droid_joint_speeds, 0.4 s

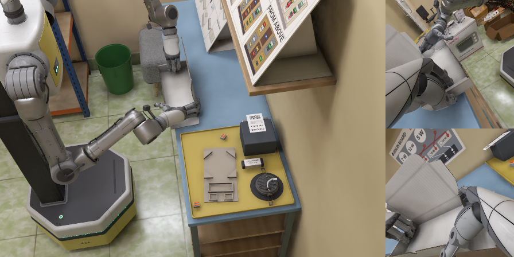R joints -1 12 -13 118 49 -44 47, 563 -80 836, 14 95 -28, 99 -15 0, 104, tips 6 -35 117, 24 139 116, 6 138 118, -12 140 112. L joints 100 50 -141 104 21 17 53, 563 138 828, 0 3 -100, -1 100 3, 8, tips 17 -39 134, 25 -63 135, 7 -62 133, -11 -62 130. Torso joints 696. Base. Camera 526 -1346 2170, 5 64 -77, 99 -14 -6

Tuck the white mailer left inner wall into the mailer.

[0.00, 0.00, 0.00, 0.00, 0.00, 0.00, 0.00, 0.00, 0.000, 0.000, 0.000, 0.000, 0.000, 0.000, 0.000, 0.000, 0.000, 0.000, 0.000, 0.000, 0.19, 0.12, -0.06, 0.09, -0.02, 0.13, 0.06, 0.96, 0.001, 0.000, -0.001, 0.000, 0.002, 0.000, 0.001, 0.006, 0.000, 0.000, 0.002, 0.000, 0.000, 0.000, 0.000, 0.000]
